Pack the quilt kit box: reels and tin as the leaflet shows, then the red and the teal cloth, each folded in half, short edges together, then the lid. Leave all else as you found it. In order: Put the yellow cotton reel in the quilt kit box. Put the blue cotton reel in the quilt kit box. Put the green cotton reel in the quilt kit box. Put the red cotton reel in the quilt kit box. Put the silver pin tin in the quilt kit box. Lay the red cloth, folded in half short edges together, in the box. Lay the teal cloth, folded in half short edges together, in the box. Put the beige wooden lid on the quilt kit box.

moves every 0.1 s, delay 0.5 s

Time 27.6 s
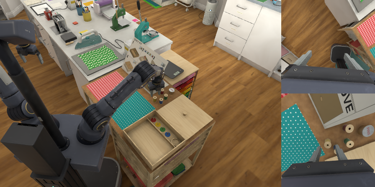C548 R526773493500600500595500531048e507666433 L319709509500600500599500488110e317631429

R501509498
hold
hold
R501500499500500500460
R501500499500500500460
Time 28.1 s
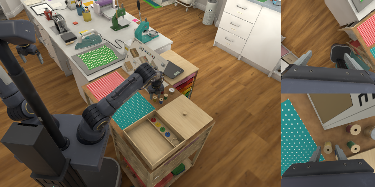C548 R526783493500600500595500531048e509672436 L319709509500600500599500488110e317631429

R501501499500500500460
hold
R500501499500500500460
R500501499501500500471
hold
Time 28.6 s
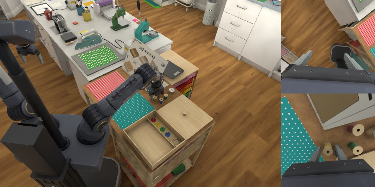C548 R526784493500600500595500531048e509672436 L319709509500600500599500488110e317631429

hold
R501494499
R501481499
R501466496500502500500
R501456492500505500500e490475491
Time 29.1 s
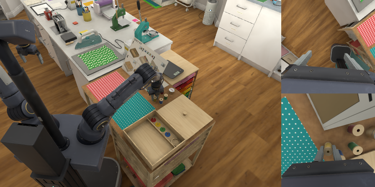C548 R526784493500600500595500531027e509672436 L319709509500600500599500488110e317631429

R502456481500509500500
R504466466500512501500
R504481453499514501500
R505492447499516501500
R504499445500516501500
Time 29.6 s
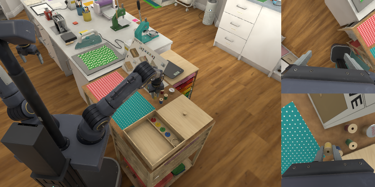C548 R526772492501600501596499528027e506664432 L319709509500600500599500488110e317631429

R505501444500515501500
R504501444500515500500
R504502444500515500500
R504508448500515500500
R505519452500515501500
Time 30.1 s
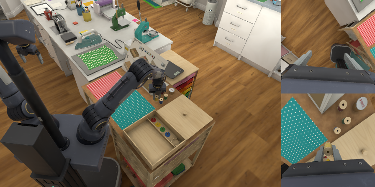C548 R527762470500600500600500504027e502650416 L319709509500600500599500488110e317631429

R504528464500512501500
R503533480499507500500
R501528492
R501514498500500500500
hold
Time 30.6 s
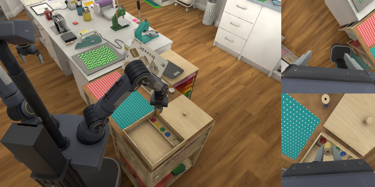C548 R529765444500600501597500477027e500644405 L319709509500600500599500488110e317631429

hold
R501501499
hold
hold
R502503498
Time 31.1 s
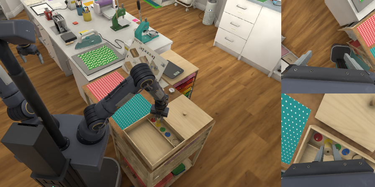C548 R529775438500600500596500471027e504649407 L319709509500600500599500488110e317631430

R503503498
hold
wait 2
R500502499
R500504499
R499506499
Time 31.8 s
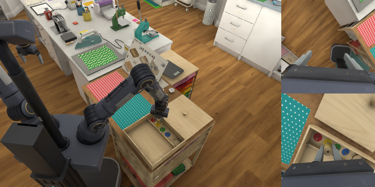C548 R530775438500600500596500471027e505649407 L319709509500600500599500488110e317631429

R500507499
R501507498
R502507498
R502507498
R501507499
R501507499
R501508499
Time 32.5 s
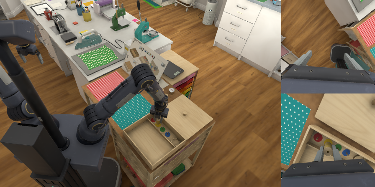C548 R529777439500600500596500471027e506651408 L319709509500600500599500488110e317631429

R501508498
R501507498
R502507499
R502507499
R501506499
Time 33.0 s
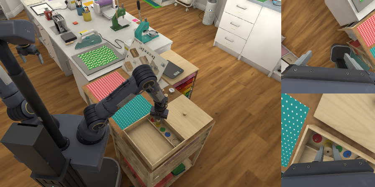C548 R529780438500600500596500471027e507653409 L319709509500600500599500488110e317631429

hold
R501501498 L501501498
hold
hold
R501501499
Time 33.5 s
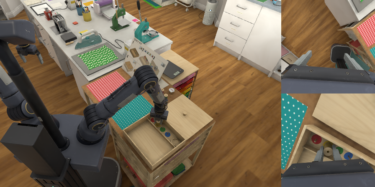C548 R529783438500600500596500471027e509655410 L319709509500600500599500488110e317631429

hold
hold
R502501499500500500515
R501501499500500500506
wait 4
R502499499
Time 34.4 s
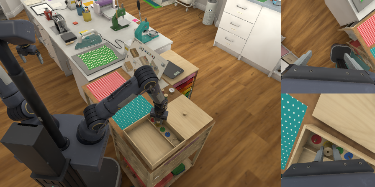C548 R529783438500600500596500471027e509654410 L319709509500600500599500488110e317631429

R502488499
R502473499
R502460504500501500500
R503455512500503500515
R506467528500504501500
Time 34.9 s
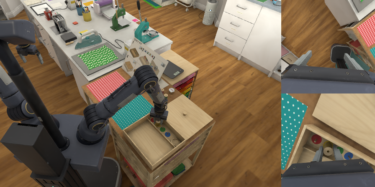C548 R529782438500600500596500471033e508654410 L319709509500600500599500488110e317631429

R509481543500504501500
R510495551500504501500
R511499554500505500500
R510501553501505500500
R510503553501505500500
